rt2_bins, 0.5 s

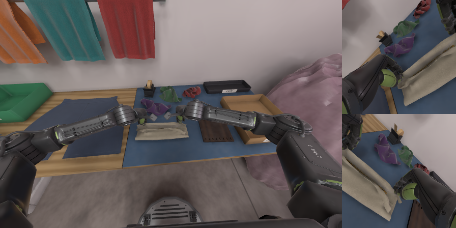R 517 -73 853, 7 2 -100, 98 18 7, 0, tips 15 41 125, 23 50 126, 4 50 126, -13 47 122, -28 49 109. L 512 127 848, 7 0 -100, -99 11 -7, 0, tips 16 -45 122, 22 -56 125, 4 -53 125, -13 -51 122, -27 -53 109. Base. Head -3 46. Camera 103 -4 1343, 69 -4 -72, -5 -100 0

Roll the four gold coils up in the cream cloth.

0 125 128 128 128 127 128 255 128 128 128 128 128 128 128 128 128 128 128 128 128 128 128 125 128 128 128 128 128 255 128 128 128 128 128 128 128 128 128 128 128 128 128 128 128 128 128 128 128 128
